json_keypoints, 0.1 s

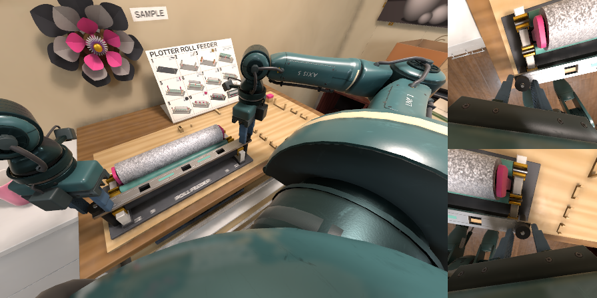R 310 -380 967, 0 0 -100, 22 -97 0, 37. L 390 26 964, 1 1 -100, -63 -78 -1, 37. Base. Head -45 45. Camera 87 -57 1293, 50 -50 -71, -71 -71 0
{"right": {"points": [310.4, -379.6, 1087.3, 303.6, -351.6, 967.4, 316.4, -407.4, 967.3]}, "left": {"points": [389.3, 24.8, 1084.2, 372.1, 3.3, 963.9, 408.1, 47.8, 964.4]}, "base": [0.0, 0.0, 0.000], "head": [-0.785, 0.787]}

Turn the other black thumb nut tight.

{"right": {"points": [310.4, -379.5, 1087.7, 306.0, -369.5, 967.7, 314.0, -389.3, 967.6]}, "left": {"points": [389.6, 24.8, 1084.7, 384.1, 17.7, 964.6, 396.8, 33.4, 964.8]}, "head": [-0.783, 0.787]}
